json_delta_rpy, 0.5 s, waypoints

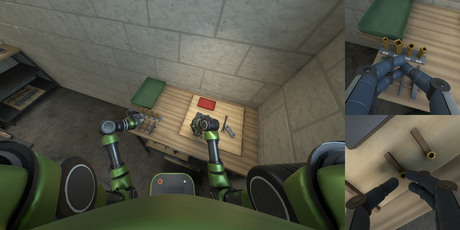R 448 -164 62, 0 0 -100, -83 -56 -1, 12, tips 0 -15 145, 12 13 146, -12 16 147. L 499 220 189, 74 -14 -66, -18 -98 0, 0, tips 0 5 145, 12 -4 146, -12 -4 146. Base. Head 0 58. Camera 101 0 848, 53 0 -85, 0 -100 0

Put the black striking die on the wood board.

{"right": {"position": {"x": -0.3, "y": -0.2, "z": 7.2}, "rotation": {"roll": 0.0, "pitch": 0.1, "yaw": 0.0}, "grip": 0.17, "thumb": {"thumb_x": 0.0, "thumb_y": -7.2, "thumb_z": 1.0}, "index": {"index_x": 0.0, "index_y": 7.4, "index_z": 1.1}, "middle": {"middle_x": 0.0, "middle_y": 4.4, "middle_z": -0.1}}, "left": {"position": {"x": 0.0, "y": 0.2, "z": -0.2}, "thumb": {"thumb_x": 0.0, "thumb_y": -2.3, "thumb_z": -1.2}, "index": {"index_x": 0.0, "index_y": 0.8, "index_z": -0.5}, "middle": {"middle_x": 0.0, "middle_y": 0.5, "middle_z": 0.2}}}
